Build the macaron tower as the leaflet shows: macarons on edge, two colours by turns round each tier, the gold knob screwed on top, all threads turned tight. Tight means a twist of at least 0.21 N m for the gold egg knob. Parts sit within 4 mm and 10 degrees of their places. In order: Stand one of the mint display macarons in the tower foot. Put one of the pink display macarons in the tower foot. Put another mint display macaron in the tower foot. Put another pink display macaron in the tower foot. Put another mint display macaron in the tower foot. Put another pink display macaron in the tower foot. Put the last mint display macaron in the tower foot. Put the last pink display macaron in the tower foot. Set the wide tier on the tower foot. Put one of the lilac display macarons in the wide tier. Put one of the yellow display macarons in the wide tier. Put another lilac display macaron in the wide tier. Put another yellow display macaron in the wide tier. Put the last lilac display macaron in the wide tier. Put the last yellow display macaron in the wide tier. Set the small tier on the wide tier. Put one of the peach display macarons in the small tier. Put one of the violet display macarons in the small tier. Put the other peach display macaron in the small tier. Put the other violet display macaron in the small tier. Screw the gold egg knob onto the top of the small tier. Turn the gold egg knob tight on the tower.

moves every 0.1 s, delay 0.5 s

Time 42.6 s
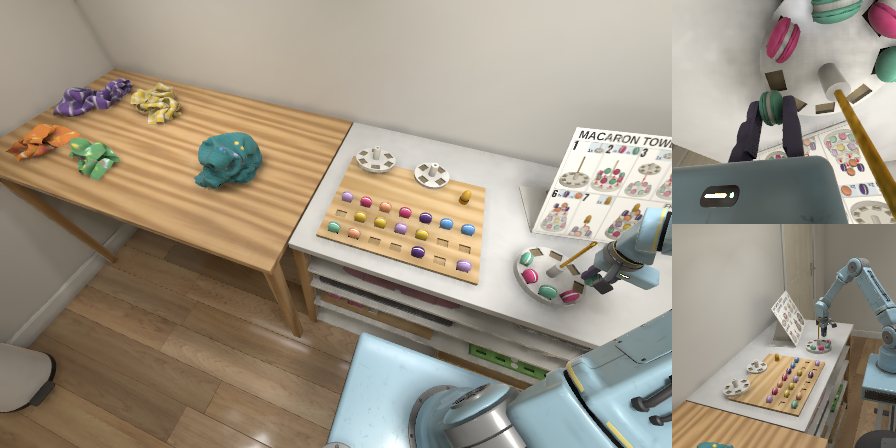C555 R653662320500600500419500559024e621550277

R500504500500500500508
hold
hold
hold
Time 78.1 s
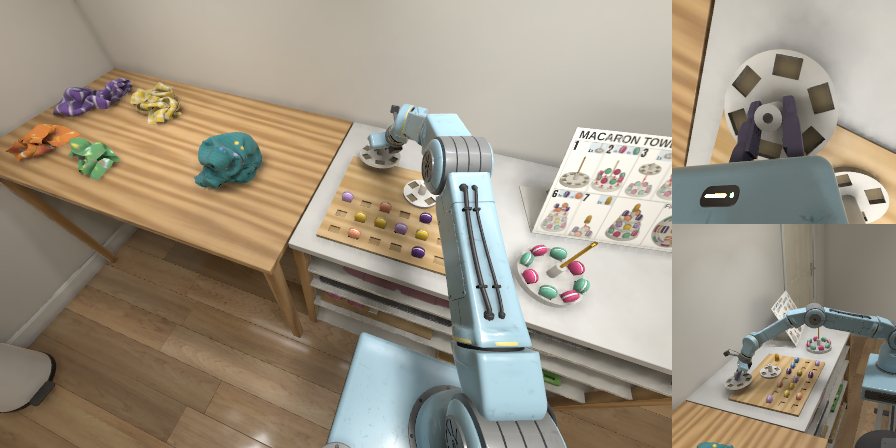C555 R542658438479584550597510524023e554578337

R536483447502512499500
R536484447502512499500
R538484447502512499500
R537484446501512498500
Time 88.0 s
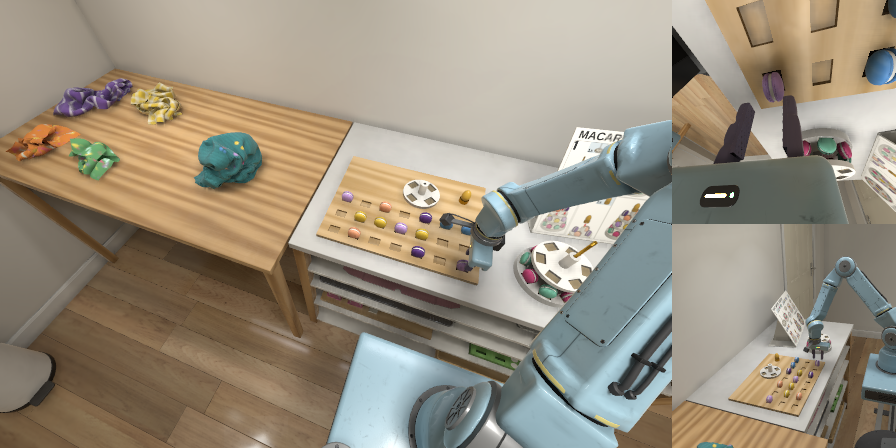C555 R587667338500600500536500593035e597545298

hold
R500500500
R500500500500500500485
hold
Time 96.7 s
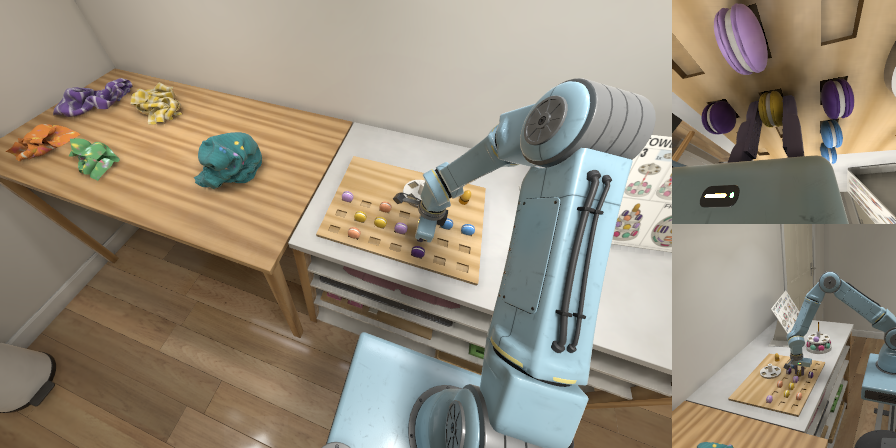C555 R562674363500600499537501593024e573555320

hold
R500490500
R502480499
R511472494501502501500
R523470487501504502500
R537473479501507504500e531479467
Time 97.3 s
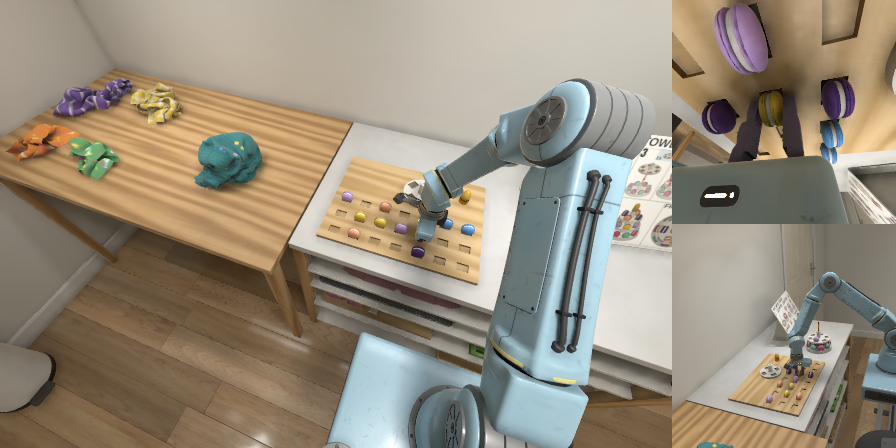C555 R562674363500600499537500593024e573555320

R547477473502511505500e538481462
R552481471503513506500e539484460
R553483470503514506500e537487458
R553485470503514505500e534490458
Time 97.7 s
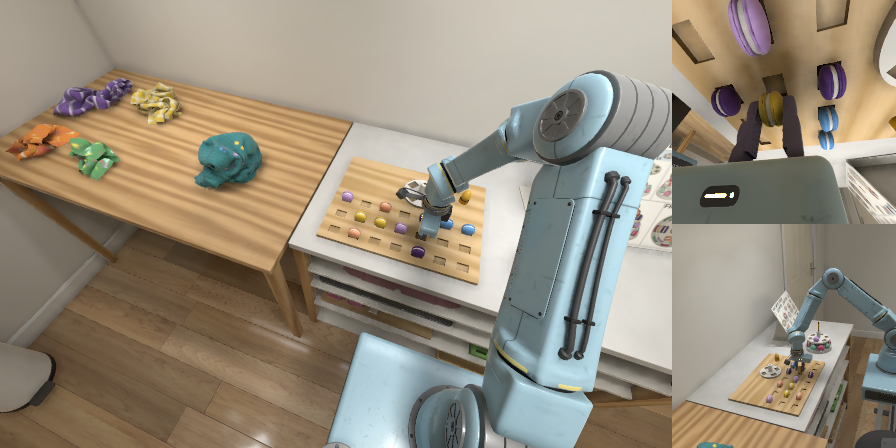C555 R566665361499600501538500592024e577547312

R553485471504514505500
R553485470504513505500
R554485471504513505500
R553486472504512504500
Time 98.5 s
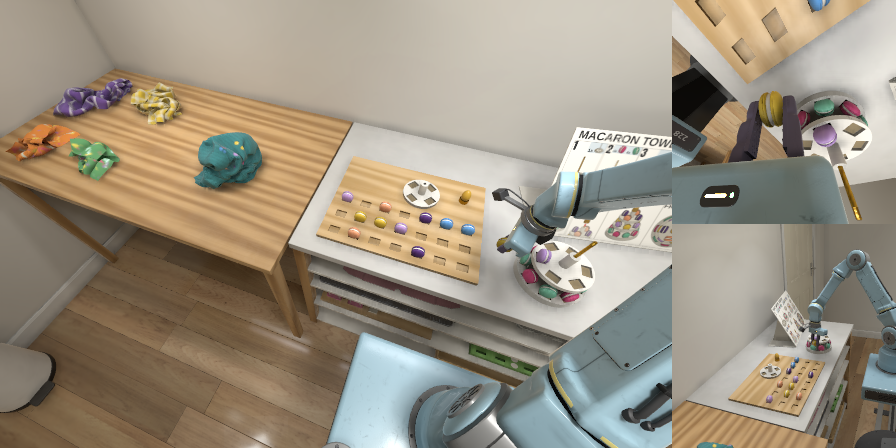C555 R609648336486598513570500572024e605536275

R506511496
R500508500500500500500
hold
R500500500
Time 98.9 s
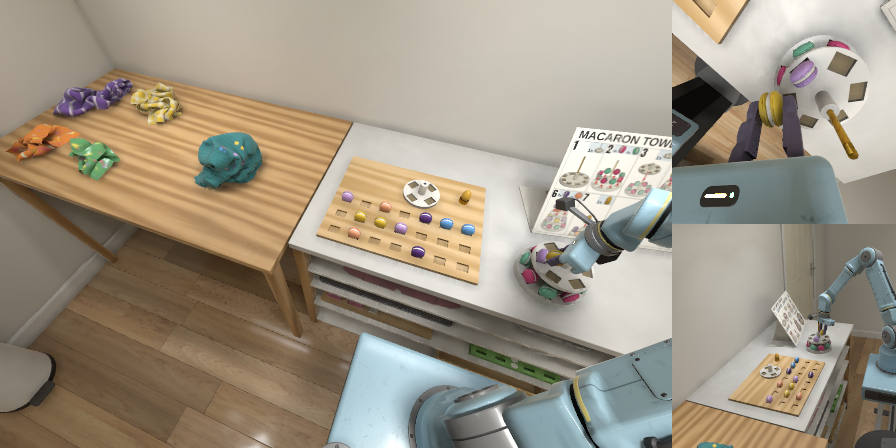C555 R630645325484597520578500562024e613538262

hold
hold
R500508500
R500516501
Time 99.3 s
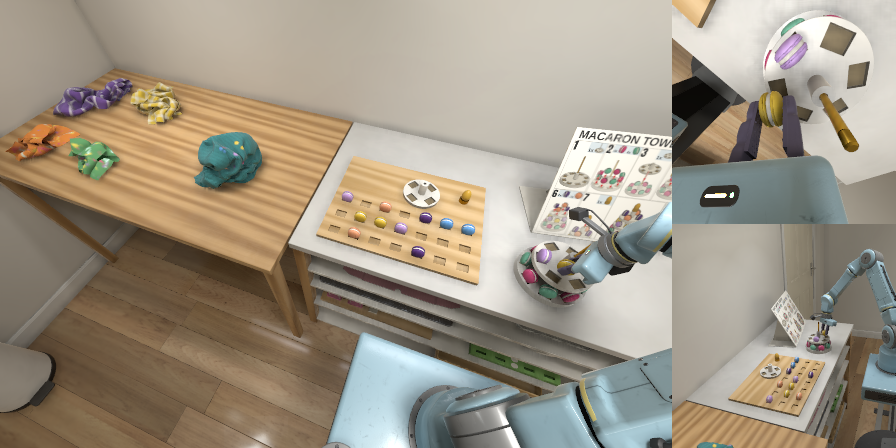C555 R633648323484597520579500561024e615540262

R500519501
R500518500
R500514500
R500509500500500500510
R500504500500500500508
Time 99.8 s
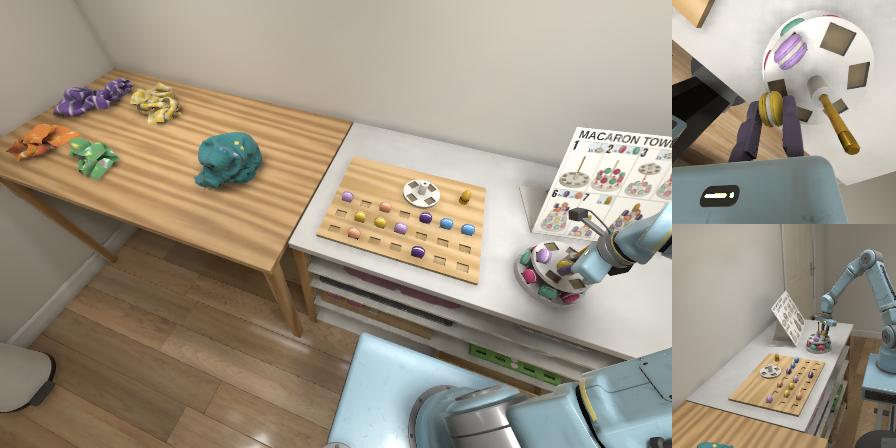C555 R633651323484597520579500561024e617542264

hold
R500500500
hold
hold
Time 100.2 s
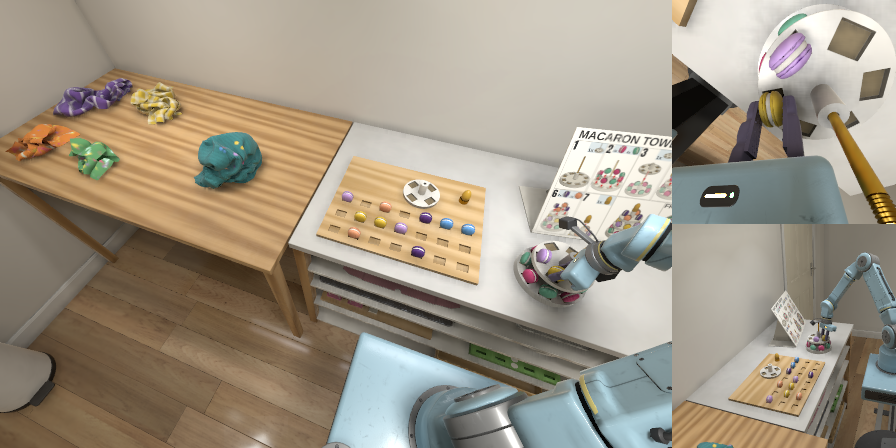C555 R633658323484597520579500561024e620545266

hold
R500490500
R499480501500500500504
R493474504
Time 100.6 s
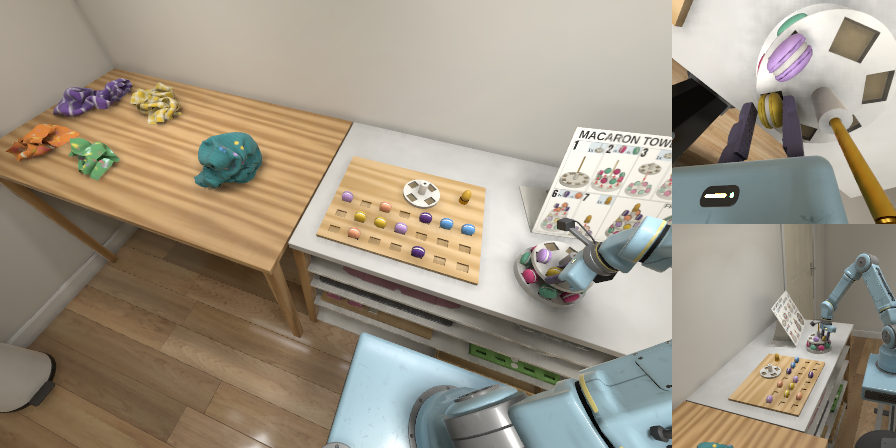C555 R633658323484597520579500561032e620545266

R484474509499499500500
R467483518498495498500e478486512
R452494526497492497500
R444503530496490497500
R443506530496488496500
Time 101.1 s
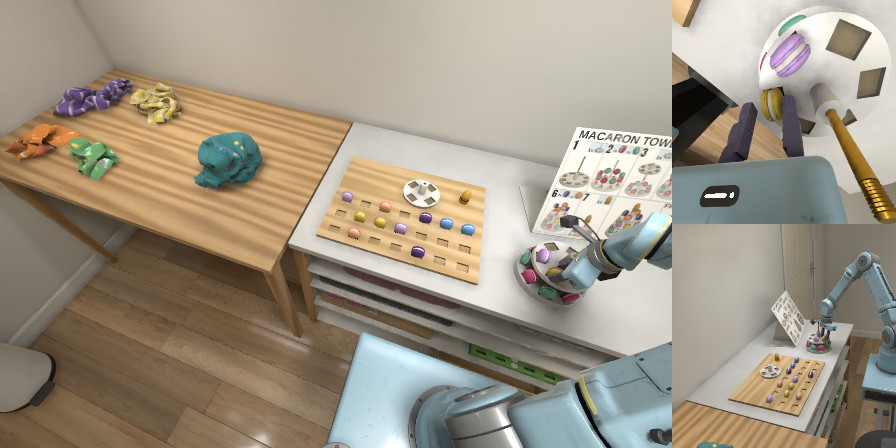C555 R633653323484597520579500561034e616541265

R443508530496487496500e472501539
R443508531497487496500e471504539
R443509531497487495500e468506539
R443509531497487495500e466508539
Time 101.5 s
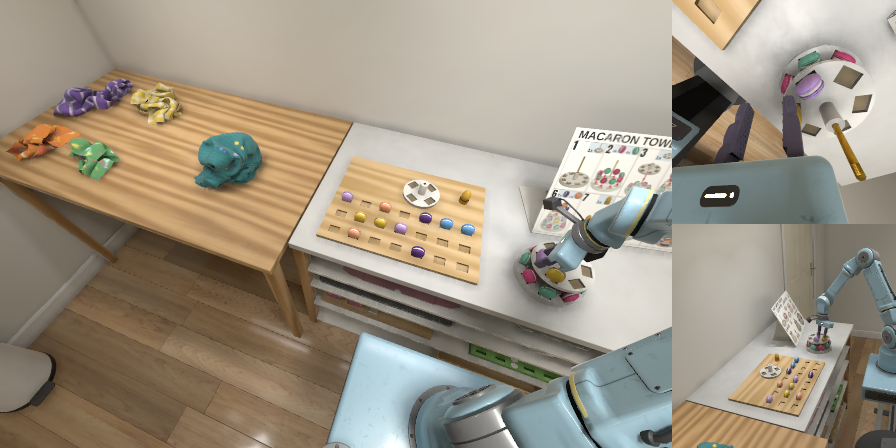C555 R616647332485598516574500568036e605536274

R444508531497488495500e464510537
R445508531497488495500e463512535
R445510530498489495500e464515533
R447512529499491496500
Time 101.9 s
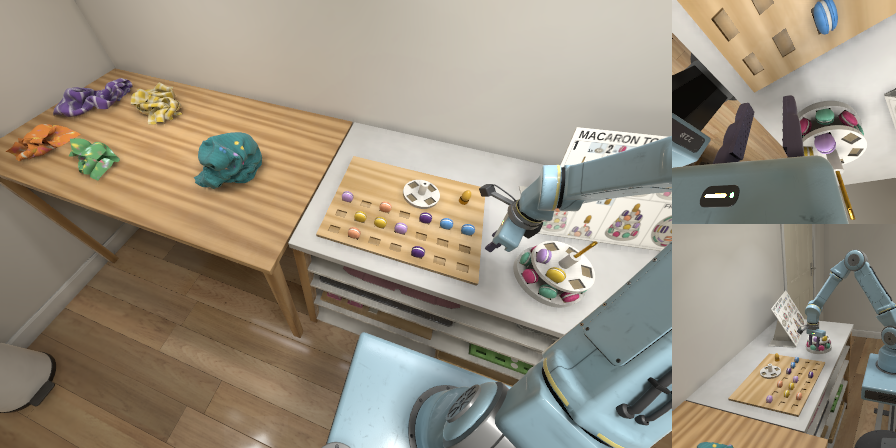C555 R591651346489599508559500581036e592538292

R455515525499494497500
R467517519499497498500
R482516510
R494513503
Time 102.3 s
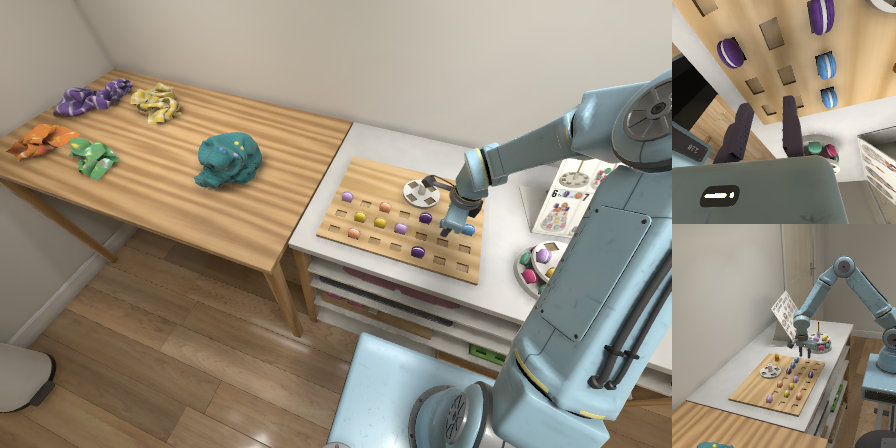C555 R567654360496600501543500590036e577543308

R499508500
hold
hold
hold
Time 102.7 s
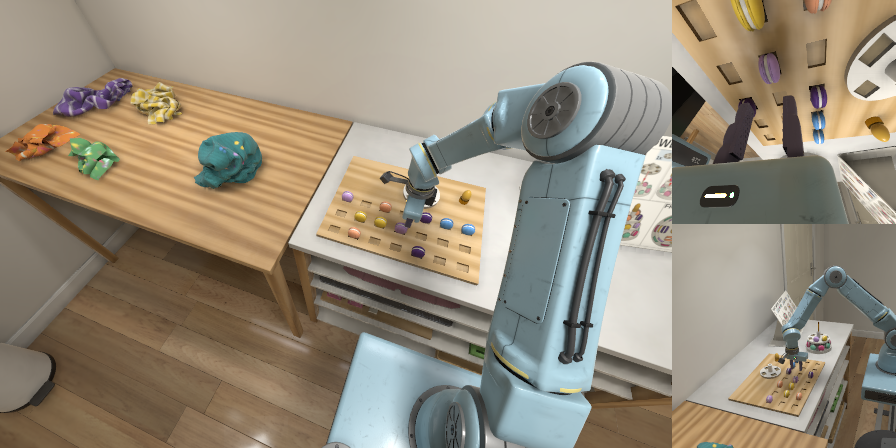C555 R549661370500600499536501593036e566550318

hold
R499506499
R498512498
R498518498
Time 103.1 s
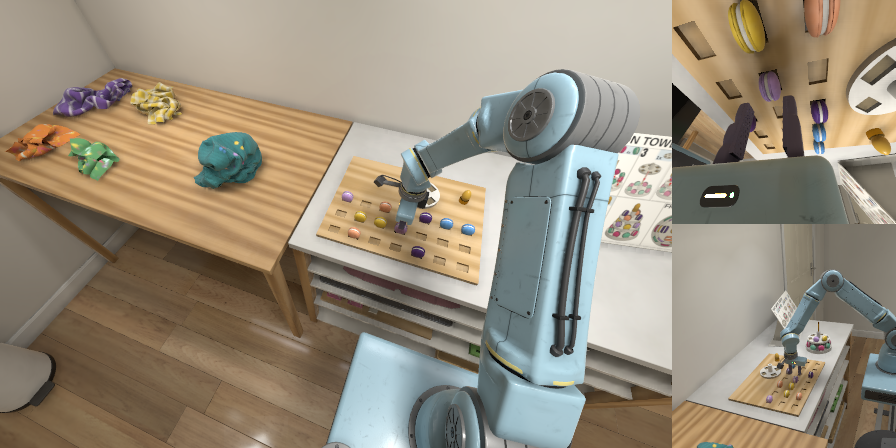C555 R548664370500600499536500593036e566552319

R498519497
R499515498
R500509499
R500504499
hold
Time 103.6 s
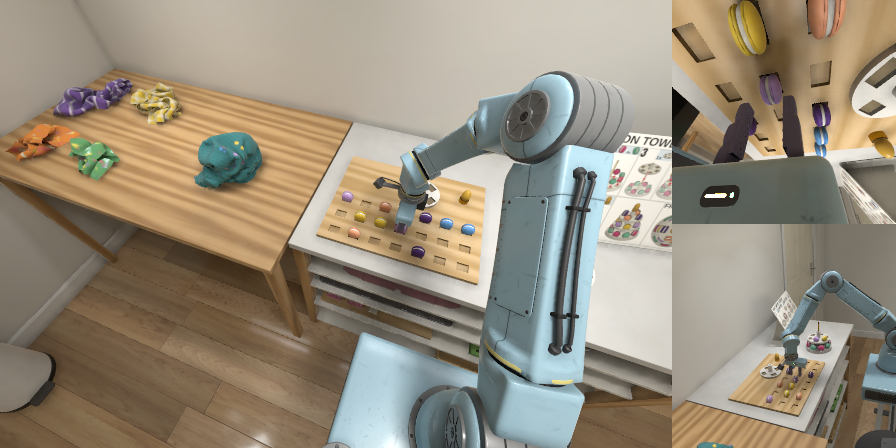C555 R548667369500600499536500593036e565554321

R500500500
R500500500500500500484
hold
hold
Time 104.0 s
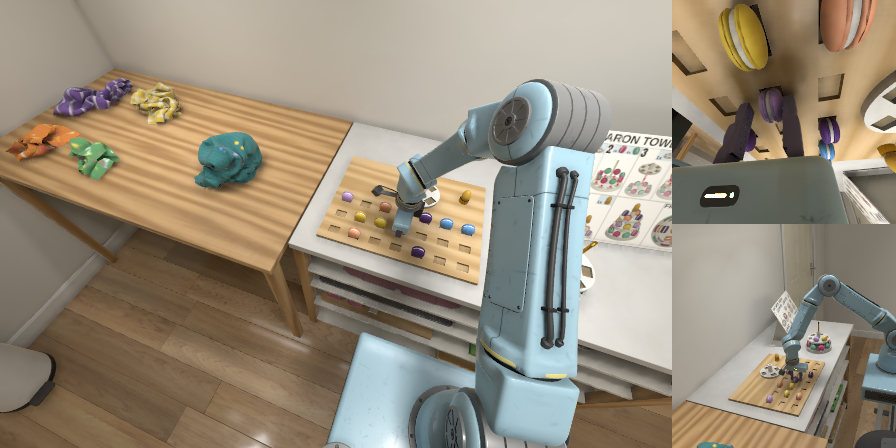C555 R548673369500600499536500593036e564557323

hold
hold
hold
R500500500500500500494
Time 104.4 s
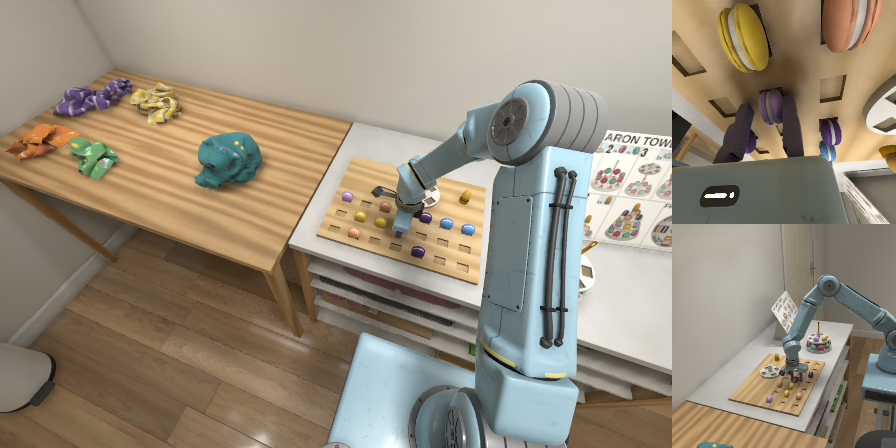C555 R548673369500600499536500593031e564557323

hold
hold
hold
hold
R500491500e506495495
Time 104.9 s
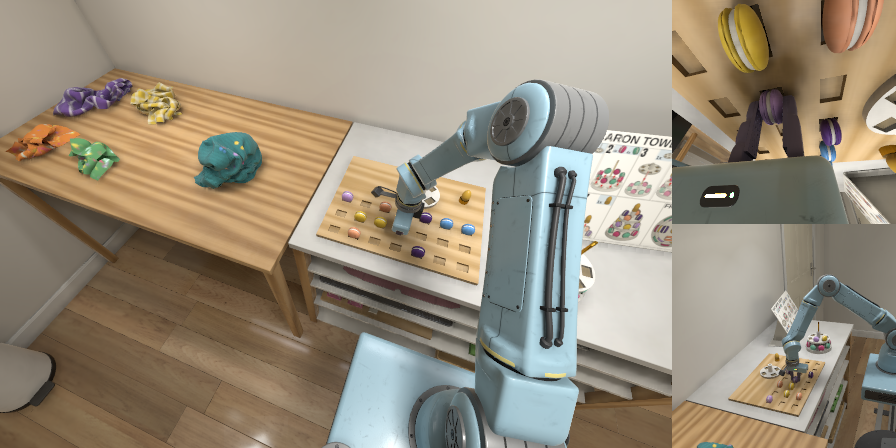C555 R547673369500600499536500593024e564556323

R502480498e508487489
R511473488500499501500
R521473477501497502500
R533476465501495503500
R541480457501493503500
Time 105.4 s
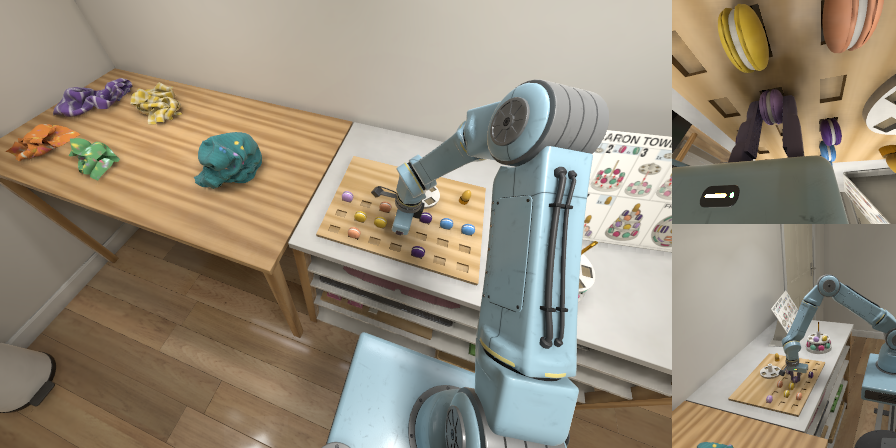C555 R547672369500600500536500593024e565556322

R543485454501492504500
R544488454500491505500
R548488455500490505500e533484458
R550488458500490505500e524485460
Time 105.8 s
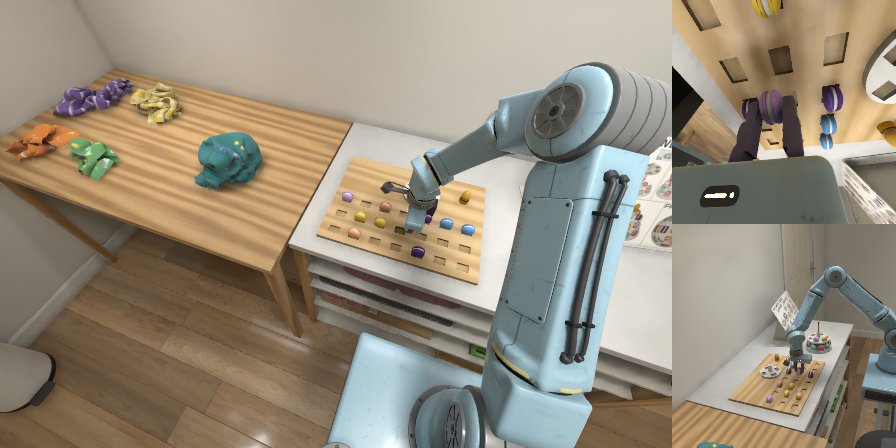C555 R556661359498600501532500595024e573545311

R550489463500491505500e519489465
R553489467500491505500e520492467
R556489472500490505500e526498468
R558489476500490505500
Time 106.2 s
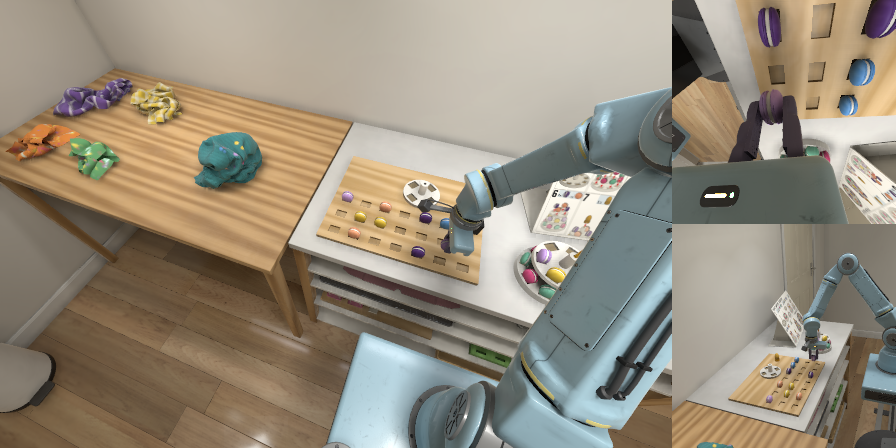C555 R576654339491600502519500598024e587536293

R561489480500490505500
R563489483499490505500
R562491488499492504500
R560494492499494503500e529518489
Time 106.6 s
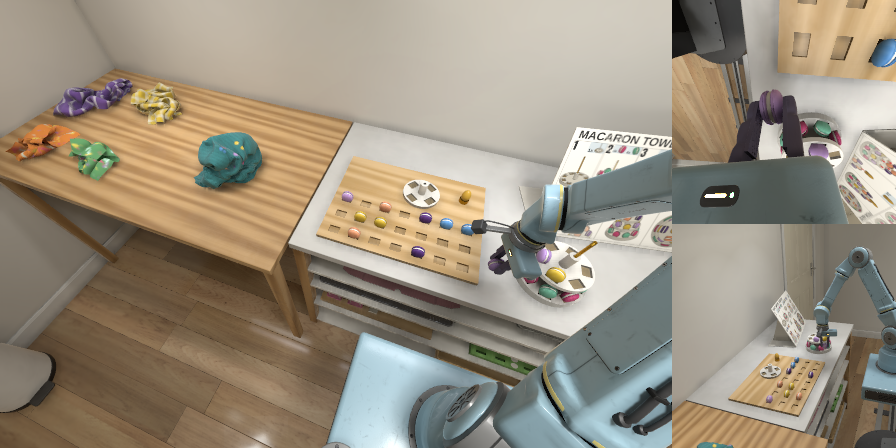C555 R599649324483599501505500600024e597533277

R550500500500496502500
R536506508500498501500
R518510511
R506511508
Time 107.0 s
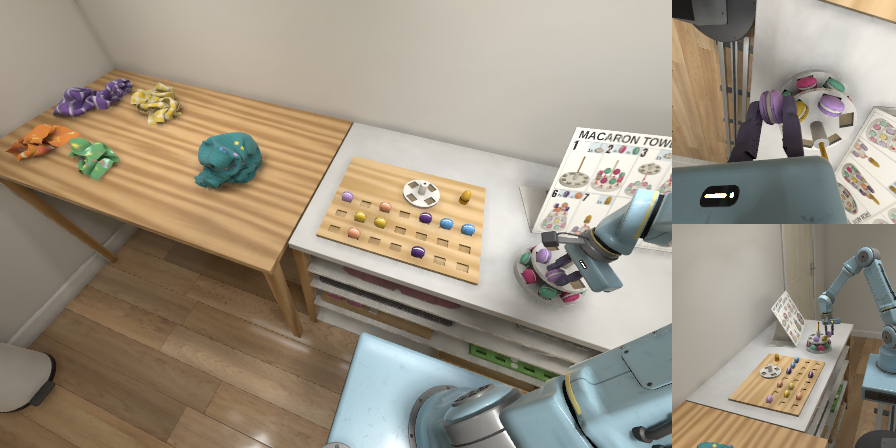C555 R626644316476597498491500600024e610537267

R500507504
hold
hold
hold
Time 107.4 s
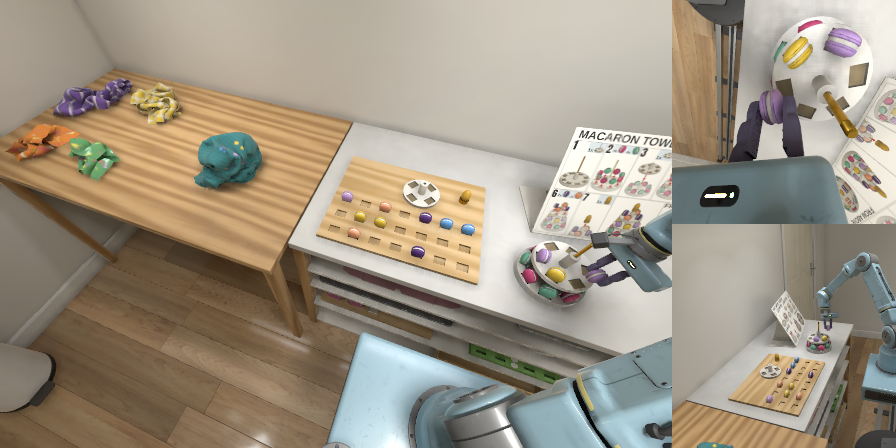C555 R643646317474596496487500599024e619545268

hold
R499508500
R498516500501500500500
R498519500
R499518500
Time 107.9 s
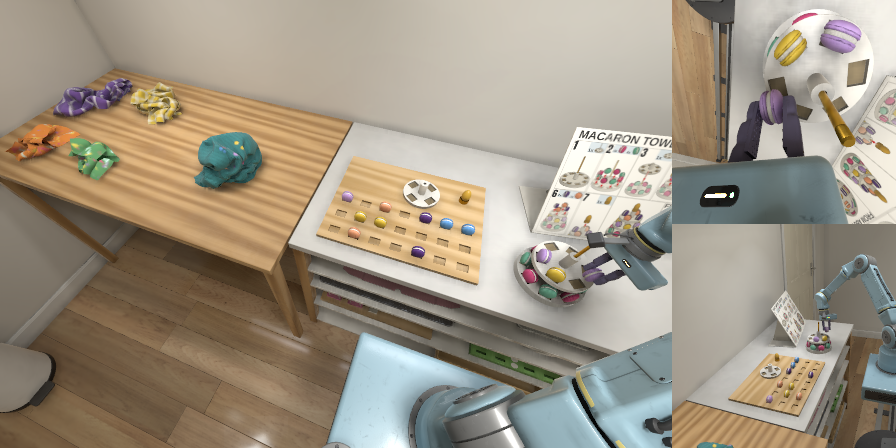C555 R643648319474597496487500599024e620546269

R500514500
R500509500500500500510
R500504500500500500508
hold
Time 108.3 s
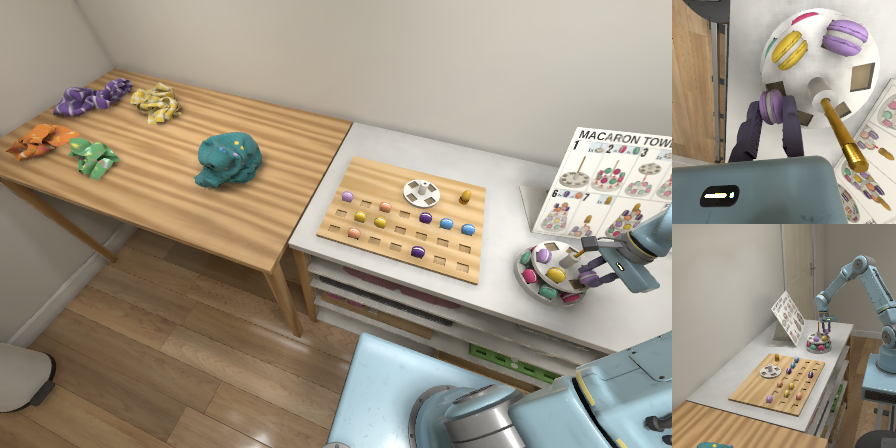C555 R642653319474597497487499599024e622549270

hold
hold
hold
hold
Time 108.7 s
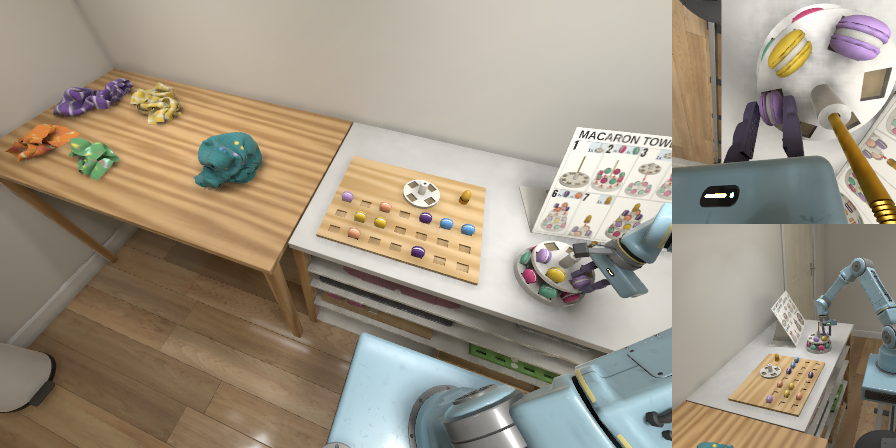C555 R642658319474597497487499599032e624551271

R500491500
R499481499500500500504
R497475494
R492476490
R477482492500501499500e482480489
